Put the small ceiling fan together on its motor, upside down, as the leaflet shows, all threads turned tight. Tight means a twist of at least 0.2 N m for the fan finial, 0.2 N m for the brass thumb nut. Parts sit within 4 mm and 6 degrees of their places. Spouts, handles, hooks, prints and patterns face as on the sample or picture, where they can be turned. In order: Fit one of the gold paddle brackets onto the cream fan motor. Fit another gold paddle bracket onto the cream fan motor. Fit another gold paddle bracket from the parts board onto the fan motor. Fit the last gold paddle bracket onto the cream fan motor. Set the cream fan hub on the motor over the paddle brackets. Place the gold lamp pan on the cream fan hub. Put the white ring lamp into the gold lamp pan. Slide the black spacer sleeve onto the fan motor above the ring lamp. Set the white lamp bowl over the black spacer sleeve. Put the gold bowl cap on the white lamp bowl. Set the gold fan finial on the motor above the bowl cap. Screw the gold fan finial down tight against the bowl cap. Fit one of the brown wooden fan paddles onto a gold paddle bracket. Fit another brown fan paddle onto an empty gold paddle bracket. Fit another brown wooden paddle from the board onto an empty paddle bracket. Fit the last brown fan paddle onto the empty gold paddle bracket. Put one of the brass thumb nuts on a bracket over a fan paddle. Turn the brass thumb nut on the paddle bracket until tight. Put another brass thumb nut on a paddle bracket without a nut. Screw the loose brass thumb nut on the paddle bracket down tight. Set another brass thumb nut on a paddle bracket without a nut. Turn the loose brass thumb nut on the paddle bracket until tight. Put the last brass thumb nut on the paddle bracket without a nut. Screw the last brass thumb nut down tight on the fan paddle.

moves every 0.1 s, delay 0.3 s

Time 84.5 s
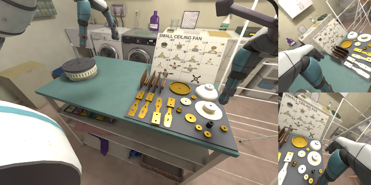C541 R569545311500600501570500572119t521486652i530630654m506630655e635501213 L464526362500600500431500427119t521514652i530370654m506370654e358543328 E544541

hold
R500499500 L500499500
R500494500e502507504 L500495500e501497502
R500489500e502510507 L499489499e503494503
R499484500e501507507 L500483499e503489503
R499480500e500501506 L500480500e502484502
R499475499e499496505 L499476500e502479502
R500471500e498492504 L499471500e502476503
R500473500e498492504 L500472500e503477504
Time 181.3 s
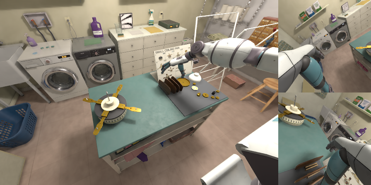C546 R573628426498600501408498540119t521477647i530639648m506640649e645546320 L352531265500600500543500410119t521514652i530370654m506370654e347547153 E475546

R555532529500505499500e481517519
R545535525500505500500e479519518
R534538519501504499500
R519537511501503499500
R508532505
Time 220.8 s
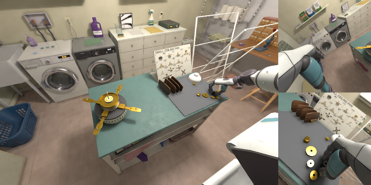C546 R665661406501600500443500582030t522533653i530584654m506583655e661545296 L352531265500600500543500410119t521514652i530370654m506370654e347547153 E475546

Rt499504500i500496500m500494500
Rt500504500i500496500m500494500
Rt500505500i500496500m500494500
Rt500499500i500496500m500499499
Rt500499500i500496500
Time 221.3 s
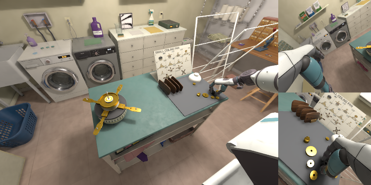C546 R665661406501600500443500582017t521539653i530578654m506574655e661545296 L352531265500600500543500410119t521514652i530370654m506370654e347547153 E475546

Rt500502499i500501500m500498499
Rt500507499i500500499m500496500
Rt501510498i500498499m500495499
Ri500496499
R500499500
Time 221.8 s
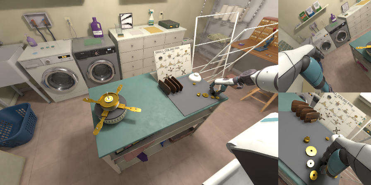C546 R665661406501600500443500582014t521539653i530574655m505572655e661545296 L352531265500600500543500410119t521514652i530370654m506370654e347547153 E475546

R500496500t500507498
R500491500
R500485500
R500483500
R501486500
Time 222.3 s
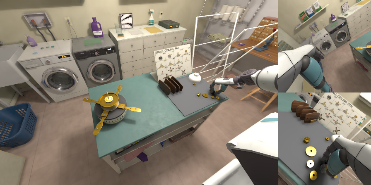C546 R665660406501600500443500582011t522541653i530574654m505571655e661545296 L352531265500600500543500410119t521514652i530370654m506370654e347547153 E475546

R500491500
hold
hold
hold
hold
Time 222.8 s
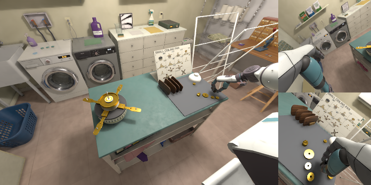C546 R665653406501600501443500582011t522542653i530574654m505571655e663543293 L352531265500600500543500410119t521514652i530370654m506370654e347547153 E475546

R500493500e501501495
R497486499e503500490
R488478498500498500500e507498484
R476472495501496500500
R459472491500495500500
R446472488500495501500t499506498
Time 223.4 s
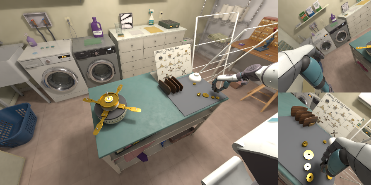C546 R665651406501600500443500582011t522541653i530574654m505571655e663543290 L353531265500600500543500410119t521514652i530370654m506370654e347547152 E475546

R436475487500495501500t499507498i500495499
R434477486500495500500t499509497i500495498m501496498
R432480486500496500500i500495498
R432481486499496501500e501497497
R432483485499496501500e500499500
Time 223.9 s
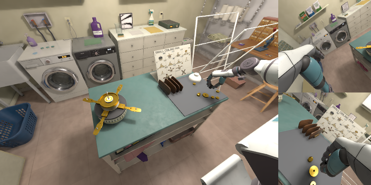C546 R643637402501600501437500578011t522541653i530574654m505571655e667540280 L352531265500600500543500410119t521514652i530370654m506370654e347547153 E475546

R431482486500496501500i499495499e499500503
R431484485500496501500
R431485485500496501500
R431484486500496501500
R431486485499496501500
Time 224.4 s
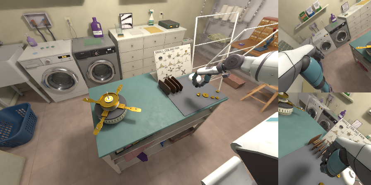C546 R608628395501600502432500573011t521541653i530574654m506571655e668538279 L352531265500600500543500410119t521514652i530370654m506370654e347547153 E475546

R431486485499497501500
R431486486500497501500
R431486485500497501500
R431487485500496501500
R431487485500496501500
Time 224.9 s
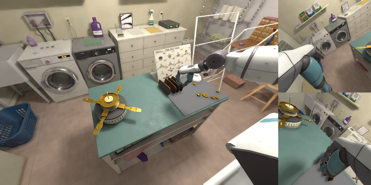C546 R573620387501600501427499569011t521541653i530574654m506571655e665538288 L353531265500600500543500410119t521514652i530370654m506370654e347547153 E475546

R431487486500496501500e475508542
R431487485500497501500e471505544
R430486486501497500500e466505547
R431489484500496500500
R430488485500496501500
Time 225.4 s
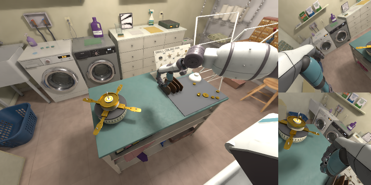C546 R538613380499600501423499564011t521541653i530574654m506571655e655543306 L353531265500600500543500410119t521514652i530370654m506370654e347547153 E475546

R431488485500496501500
R431488485501496501500t500506499i500496499m500496499e449504545
R431489485501496500500t500507499e445502544
R430489485500496500500t500506499e441502542
R430490485500496501500t500507498e438503538
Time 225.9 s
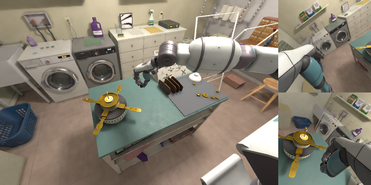C546 R503607373499600502419498559011t521541653i530574654m506571655e636546330 L352531265500600500543500410119t521514652i530370654m506370654e347547153 E475546

R432490486500495501500e439501533
R441493487501495501500e444501526
R451497489501495501500e453502519
R468502492500496501500t500508498
R482506495500497501500t500507498
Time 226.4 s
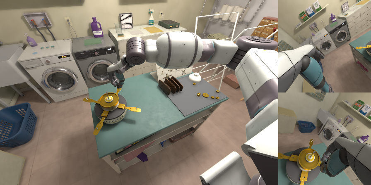C546 R471602366498600502416498554011t521541653i530574654m505571655e606547350 L352531265500600500543500410119t521514652i530370654m506370654e347546152 E475546

R494511499
R499511500
R501508500
hold
hold
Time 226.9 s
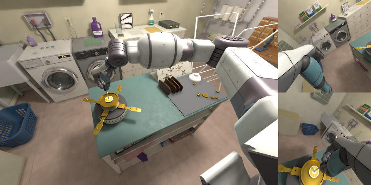C546 R452603363498600502412497548011t521541653i530574655m505571655e591549356 L352531265500600500543500410119t521514652i530370654m506370654e347547153 E475546

hold
hold
hold
hold
R501499500
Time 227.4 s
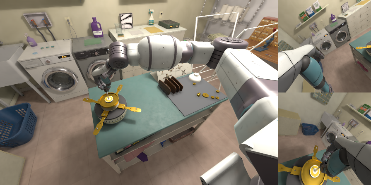C546 R452605362498600502412497548011t521541653i530574655m505571655e591550356 L352531265500600500543500410119t521514652i530370654m506370654e347547153 E475546

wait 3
R500501500
R500502499501500500500
R500504498502500500500
R500505499
R500506500
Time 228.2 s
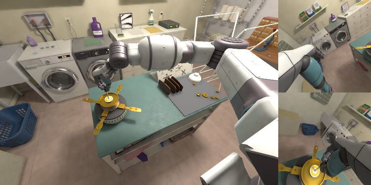C546 R452605362497600502412497548011t521541653i530574655m505571655e591550356 L352531265500600500543500410119t521514652i530370654m506370654e347547153 E475546

R500506500
R500505500
R500503500
hold
hold
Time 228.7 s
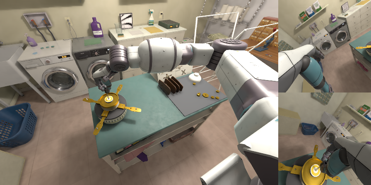C546 R452608362498600504412496548011t521541653i530574655m505571655e591552355 L352531265500600500543500410119t521514652i530370654m506370654e347547153 E475546

hold
R500505500
R500511500
R500518500
R500521500
R500524500500500501500e501510498
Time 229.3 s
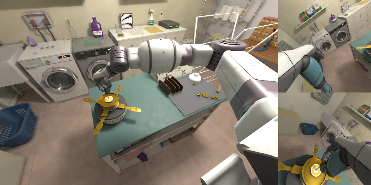C546 R452609362498600504412496548011t521541653i530574655m505571655e591552355 L352531265500600500543500410119t521514652i530370654m506370654e347547153 E475546

R500524500e501510498
R500520500e500508498
R500515500
R499509500
R500506500
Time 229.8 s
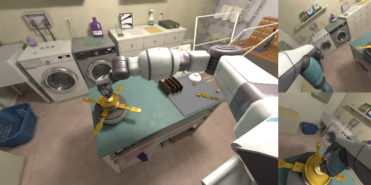C546 R452620362497600504412495548011t521541653i530574655m505571655e591557355 L352531265500600500543500410119t521514652i530370654m506370654e347547153 E475546

R500504500
hold
Rt501506498
hold
hold
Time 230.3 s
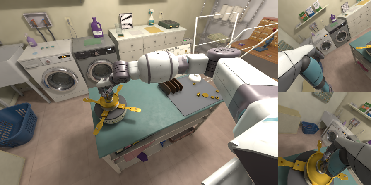C546 R452624362497600504412495548011t521541653i530574654m505571655e591560354 L352531265500600500543500410119t521514652i530370654m506370654e347547153 E475546

R500500500t500503499i500498499m500498499
Rt499500500i500501500m500501500
hold
Rt500499500i500501500m500501500
Ri500501500m500501500
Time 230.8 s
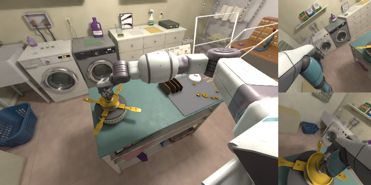C546 R452624362497600504412495548012t522540653i530574654m505571655e591560354 L352531265500600500543500410119t521514652i530370654m506370654e347547153 E475546

Rt500499500i500502500m500502500
Rt500495500i500506500m500506500
Rt500492500i500509500m500512499
Rt500489500i500510500m500513499
Rt500489500i500511500m501513499
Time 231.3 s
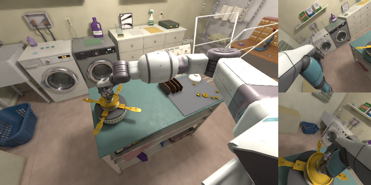C546 R452624362497600504412495548016t522539653i530576654m505573655e591560354 L352531265500600500543500410119t521514652i530370654m506370654e347547153 E475546

Rt500489500i500511500m501511500
Rt500490500i500510500m500510500
Rt500494500i500506500m500506500
hold
hold
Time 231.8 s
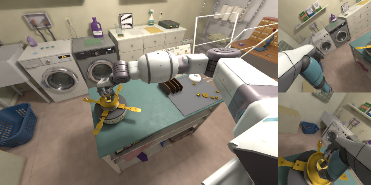C546 R452624362497600504412495548048t521524653i530592655m506592654e591560354 L352531265500600500543500410119t521514652i530370654m506370654e347547153 E475546

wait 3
R500496500
R500490500
R500482500
R500474500
R500469500
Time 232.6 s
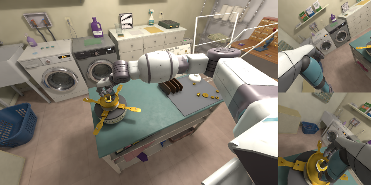C546 R452624362497600504412495548056t521520653i530596655m506596654e591560354 L352531265500600500543500410119t521514652i530370654m506370654e347547153 E475546

R500468500e501482503
R502472501e502483502
R505478504500501500500e505487500
R515486509500503500500e514492496
R529495515500505500500e526495490
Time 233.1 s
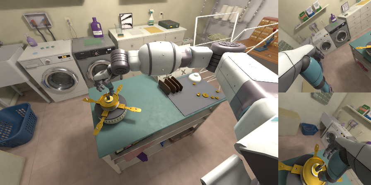C546 R452610362496600504412495548056t521520653i530596655m506596654e592554355 L352531265500600500543500410119t521514652i530370654m506370654e347547153 E475546

R544500523500506500500e540496484
R556503529499506500500e549496477
R564507532499506499500e553497473
R565506534500506499500e552496470
R565509534500505499500e549496469
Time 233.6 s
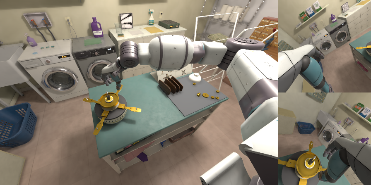C546 R463605368497600504415495553056t521520653i530596655m506596654e602549352 L352531265500600500543500410119t521514652i530370654m506370654e347547153 E475546

R564508534499505500500e545495468
R564509534499505500500e541496468
R564508534500504499500e536496469
R565510533500504499500e532496470
R565509534500504499500e528496472
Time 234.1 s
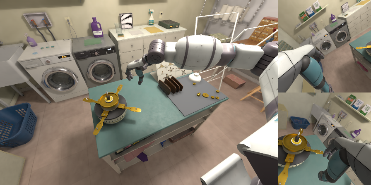C546 R499609386498600503421496562056t521520653i530596655m506596654e628547336 L352531265500600500543500410119t521514652i530370654m506370654e347547153 E475546

R564510534500505500500e525496474
R564510534500505500500
R564510533500504499500
R564509534500504499500
R565511533499504499500
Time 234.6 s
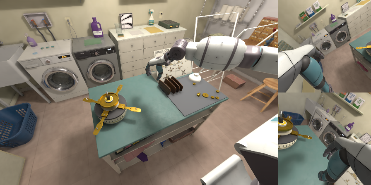C546 R532614403498600503426497567056t521520653i530596655m506596654e643545321 L352531265500600500543500410119t521514652i530370654m506370654e347547153 E475546

R565511534500504500500
R564511534500504500500
R564512533500505499500
R564512533500505499500e500498500
R564511533500504499500
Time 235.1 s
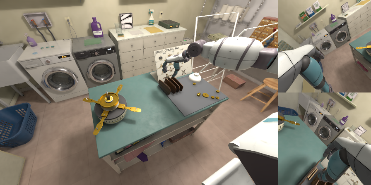C546 R565619420499600503431497572056t521520653i530596655m506596654e651545313 L353531265500600500543500410119t521514652i530370654m506370654e347547153 E475546

R563511534500504499500
R564515533500505499500
R563514534501505499500
R564514533500505499500
R563516533500505499500e481511522
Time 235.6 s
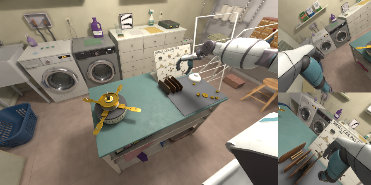C546 R597625437500600501436499577056t521520653i530596655m506596654e650546313 L352531265500600500543500410119t521514652i530370654m506370654e347547153 E475546

R562518533500506499500e474513528
R556519530500506499500e469517531
R547519526500506499500e465519531
R537522520500506498500
R524522514500504498500
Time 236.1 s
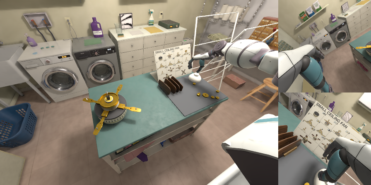C546 R630633453500600501443499582056t521520653i530596655m506596654e642551323 L352531265500600500543500410119t521514652i530370654m506370654e347547153 E475546

R513522508500503499500
R505521504
R501515501
R499508501
R500503500
